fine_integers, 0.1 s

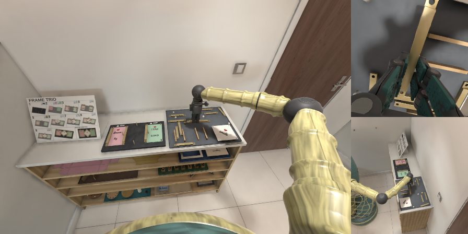R 834 -264 78, 0 0 -100, -99 11 0, 15. Base. Head -9 40. Camera 134 -14 726, 75 -11 -65, -15 -99 0
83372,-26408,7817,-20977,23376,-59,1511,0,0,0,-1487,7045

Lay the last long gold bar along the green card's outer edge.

82985,-24745,9750,-22167,22301,11,28,0,0,2,-1473,7044
